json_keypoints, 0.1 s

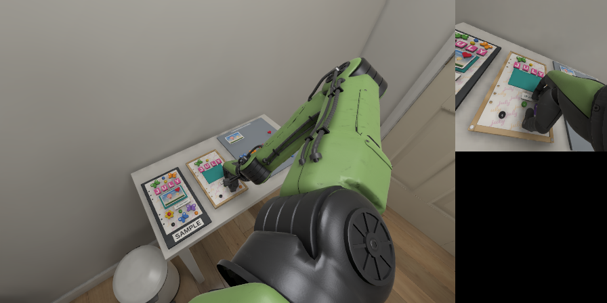R 343 -370 4, 4 15 -99, 86 -52 -4, 12, tips 18 28 107, 18 66 108, 6 43 74, -10 40 66. Base. Head -51 48. Camera 99 -61 624, 42 -52 -75, -78 -63 0
{"arm": {"points": [338.3, -387.3, 122.2, 329.7, -361.6, 4.2, 356.7, -377.9, 2.9], "thumb": [17.6, 27.9, 106.6], "index": [17.7, 65.7, 107.6], "middle": [6.4, 43.1, 74.0], "ring": [-9.9, 40.2, 66.0]}, "base": [0.0, 0.0, 0.000], "head": [-0.893, 0.841]}

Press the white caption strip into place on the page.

{"arm": {"points": [337.4, -386.4, 125.2, 329.8, -361.8, 6.9, 357.0, -378.4, 6.0], "thumb": [17.5, 27.7, 106.6], "index": [17.5, 66.0, 108.2], "middle": [6.4, 43.2, 74.1], "ring": [-9.9, 40.7, 65.8]}, "base": [0.2, 0.0, 0.000], "head": [-0.891, 0.841]}
